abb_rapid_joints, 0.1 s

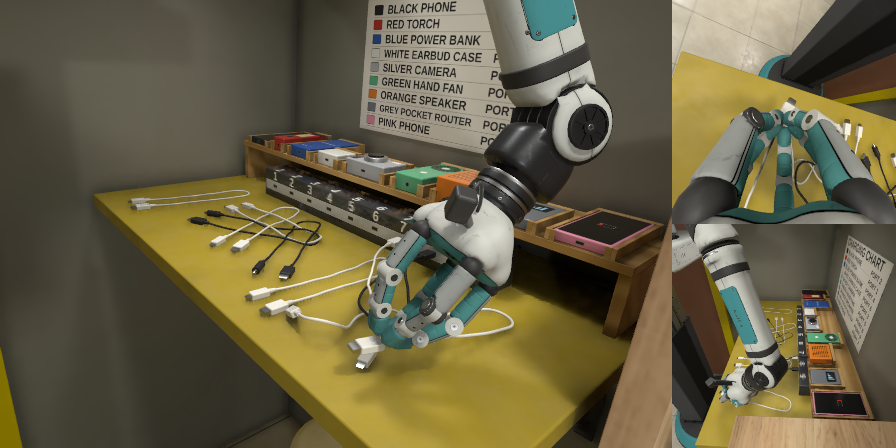R joints 42 79 75 -17 64 -83, 330 -325 57, -61 20 -77, 52 83 -20, 9, tips 0 -13 148, 10 -3 147, 8 11 148, -7 10 147, -11 -4 147. Torso joints 964. Base. Camera 28 -582 300, 62 71 -34, 77 -64 5
MoveAbsJ [41.6,79.3,75.0,-16.6,64.2,-82.9], vmax, fine, tool0;
g_MoveTo 9.2;
Set_thumb [0.0,-12.8,147.6];
Set_index [9.9,-3.1,146.6];
Set_middle [7.7,10.6,147.7];
Set_ring [-6.7,9.9,146.7];
Set_little [-10.7,-3.7,146.8];
Set_torso [963.7];
Set_base [0.0,0.0,0.0];

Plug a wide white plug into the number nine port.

MoveAbsJ [43.5,79.2,75.0,-10.8,65.1,-79.9], vmax, fine, tool0;
g_MoveTo 0.0;
Set_thumb [0.0,-10.5,146.5];
Set_index [10.2,-3.2,146.0];
Set_middle [6.6,8.1,146.1];
Set_ring [-6.4,8.2,146.0];
Set_little [-9.4,-3.6,146.2];
